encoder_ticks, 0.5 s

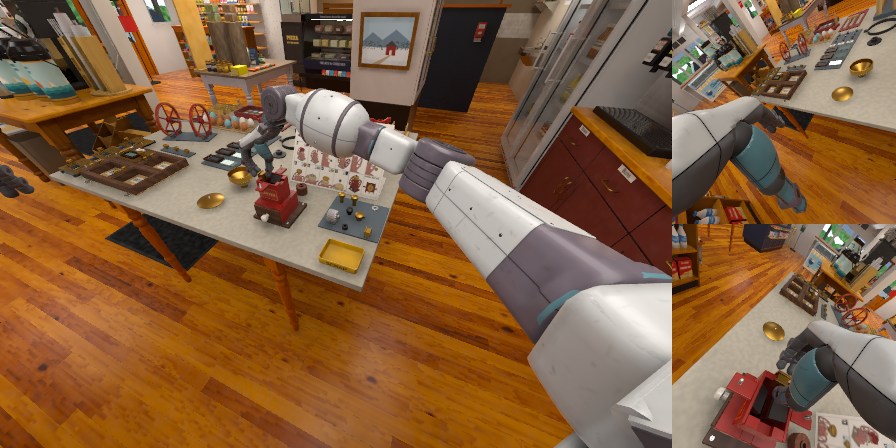R joints 103 24 -68 64 79 -65 -10, 943 -47 183, -3 -1 -100, 70 72 -3, 30, tips 21 32 153, 34 82 155, 9 83 154. L joints 91 67 -44 111 61 -89 44, 718 411 335, 1 0 -100, -98 -18 -1, 119, tips 22 14 151, 34 -130 154, 9 -130 154. Torso joints 452. Base. Head -22 44. Camera 206 -31 593, 67 -27 -69, -37 -93 0
3220,2318,1275,2774,2943,1313,1932,30,21,32,153,34,82,155,9,83,154,3088,2811,1549,3314,2746,1033,2553,119,22,14,151,34,-130,154,9,-130,154,452,0,0,2048,1799,2548

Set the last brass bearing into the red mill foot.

3223,2318,1276,2775,2943,1311,1933,30,21,33,153,34,83,155,9,83,154,3087,2811,1549,3314,2746,1033,2553,119,22,13,152,34,-130,154,9,-131,154,452,0,0,2048,1799,2548
